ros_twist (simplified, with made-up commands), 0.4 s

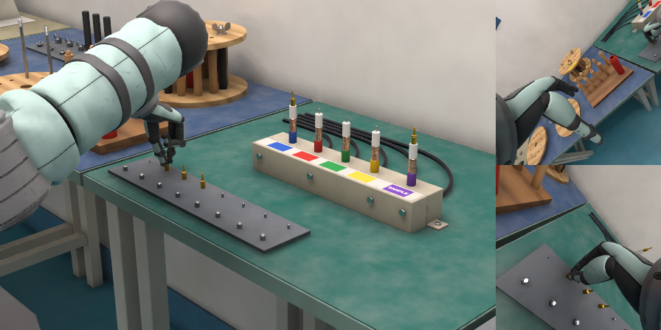R 561 119 31, 0 0 -100, 100 0 0, 0, tips 13 34 105, 14 46 106, 5 37 58. L 373 466 290, 0 0 -100, -100 0 0, 81, tips 13 10 103, 18 -89 104, 3 -90 105. Base. Camera -185 -946 544, 61 70 -38, 75 -66 -2

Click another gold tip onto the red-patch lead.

right_twist: {linear: {x: 0.003, y: -0.004, z: 0.079}, angular: {x: 0.00, y: 0.00, z: 0.00}}
right_gripper: {position: 0.000}
right_thumb: {thumb_x: 0.000, thumb_y: 0.000, thumb_z: 0.000}
right_index: {index_x: 0.000, index_y: 0.000, index_z: 0.000}
right_middle: {middle_x: 0.000, middle_y: 0.000, middle_z: 0.000}
left_twist: {linear: {x: 0.000, y: 0.000, z: 0.000}, angular: {x: 0.00, y: 0.00, z: 0.00}}
left_gripper: {position: 0.081}
left_thumb: {thumb_x: 0.000, thumb_y: 0.000, thumb_z: 0.000}
left_index: {index_x: 0.000, index_y: 0.000, index_z: 0.000}
left_middle: {middle_x: 0.000, middle_y: 0.000, middle_z: 0.000}
cmd_vel: {linear: {x: 0.000, y: 0.000}, angular: {z: 0.000}}
